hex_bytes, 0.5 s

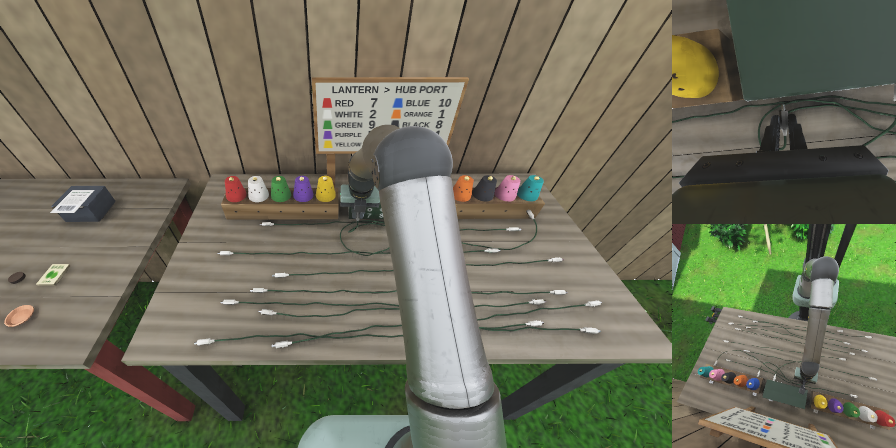R 69 640 668, 0 97 24, 100 0 -3, 12. Base. Head 0 46. Camera 704, 0 72 70, 100 0 0

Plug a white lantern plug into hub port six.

81F8088468087F57ADFFF800800800800800
